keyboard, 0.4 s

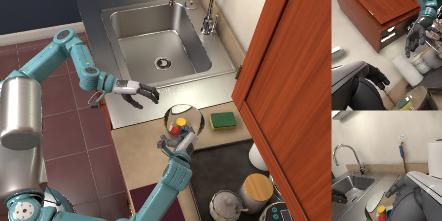R 102 1066 632, -42 57 71, 86 0 50, 41, tips 15 8 124, 15 85 126, 7 44 74. L 11 1111 779, 70 70 -14, -70 71 9, 62, tips 15 -8 124, 21 -86 125, 4 -85 125. Camera 1266, 6 83 56, 100 -7 0

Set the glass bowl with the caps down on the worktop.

L> a38 r18 w7 x1
